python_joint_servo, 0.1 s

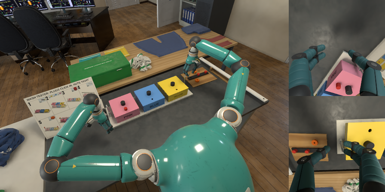R joints 134 87 -82 85 108 -105 -60, 535 -363 176, -1 1 -100, 0 100 1, 34, tips 0 -26 145, 12 25 147, -12 25 146. L joints 134 102 -85 118 -68 96 71, 425 330 126, 0 0 -100, 91 42 0, 59, tips 0 38 146, 12 -37 147, -12 -38 147. Torso joints 336. Base. Camera -130 270 850, 66 -25 -71, -44 -90 -9
right.servo_j([2.332, 1.512, -1.437, 1.488, 1.884, -1.826, -1.047])
right.gripper.move(0.034)
right.move_thumb(0.000, -0.026, 0.145)
right.move_index(0.012, 0.025, 0.147)
right.move_middle(-0.012, 0.025, 0.146)
left.servo_j([2.336, 1.776, -1.477, 2.061, -1.190, 1.677, 1.233])
left.gripper.move(0.059)
left.move_thumb(0.000, 0.038, 0.146)
left.move_index(0.012, -0.037, 0.147)
left.move_middle(-0.012, -0.038, 0.147)
torso.move(0.336)
base.move(0.000, 0.000, 0.000)

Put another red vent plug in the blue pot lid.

right.servo_j([2.297, 1.444, -1.441, 1.278, 1.824, -1.827, -1.203])
left.move_thumb(0.000, 0.039, 0.146)
